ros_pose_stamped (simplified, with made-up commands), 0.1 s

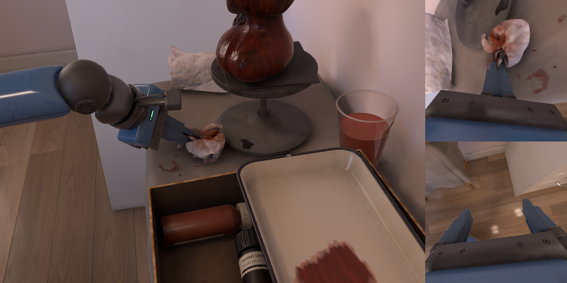R 582 6 146, 42 25 -87, 65 -76 10, 94. L 407 673 21, 18 67 -72, 21 -74 -64, 3. Camera 902 124 540, -50 64 -59, 81 59 -5
right_pose: {position: {x: 0.5818, y: 0.0057, z: 0.1458}, orientation: {x: -0.903, y: -0.347, z: -0.252, w: 0.043}}
right_gripper: {position: 0.0940}
left_pose: {position: {x: 0.4067, y: 0.6732, z: 0.0213}, orientation: {x: -0.924, y: -0.068, z: -0.123, w: 0.355}}
left_gripper: {position: 0.0032}

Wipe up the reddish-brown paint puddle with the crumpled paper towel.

right_pose: {position: {x: 0.5819, y: 0.0057, z: 0.1457}, orientation: {x: -0.903, y: -0.347, z: -0.252, w: 0.043}}
left_pose: {position: {x: 0.4117, y: 0.6670, z: 0.0209}, orientation: {x: -0.923, y: -0.066, z: -0.119, w: 0.359}}
left_gripper: {position: 0.0061}
